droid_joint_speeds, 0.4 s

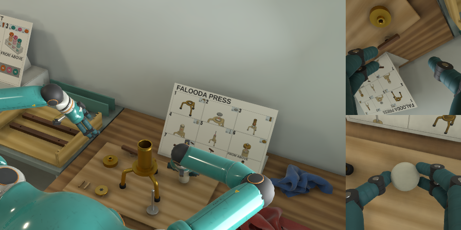R joints 99 53 -86 106 59 -60 159, 579 -77 72, 54 16 -82, 28 -96 0, 31, tips 0 -23 145, 12 25 147, -12 26 146. L joints 93 95 -68 122 -93 58 99, 510 276 203, 54 -20 -81, 64 73 25, 70, tips 0 44 145, 12 -43 147, -12 -43 147. Torso joints 460. Base. Camera -485 -483 1160, 74 32 -59, 43 -90 4

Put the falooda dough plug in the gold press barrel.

[0.18, 0.14, 0.11, 0.07, 0.33, -0.06, -0.29, 0.87, 0.000, 0.000, 0.000, 0.000, 0.000, 0.000, 0.000, 0.000, 0.000, 0.00, 0.00, 0.00, 0.00, 0.00, 0.00, 0.00, 0.45, 0.000, 0.000, 0.000, 0.000, 0.000, 0.000, 0.000, 0.000, 0.000, 0.000, 0.000, 0.000, 0.000]
